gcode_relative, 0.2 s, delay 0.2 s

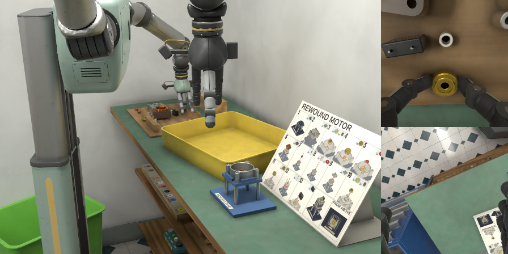R 362 -558 1227, 0 0 -100, 0 100 0, 126, tips 0 -75 145, 23 74 147, 0 74 147, -23 74 147. L 284 770 827, 1 0 -100, -23 97 0, 28, tips 0 24 145, 23 -101 131, 0 -21 146, -23 -102 130. Base. Camera 329 -1548 1528, 0 95 -32, 100 0 -3

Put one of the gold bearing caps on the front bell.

T2 G91 G1 X1.5 Y-1.0 Z19.5 A0.0 B0.0 C0.0 S12.3
T2 M100 (thumb) 0.0 2.4 0.7
T2 M100 (index) 0.0 4.1 3.0
T2 M100 (middle) 0.0 -5.2 1.6
T2 M100 (ring) 0.0 4.7 3.5
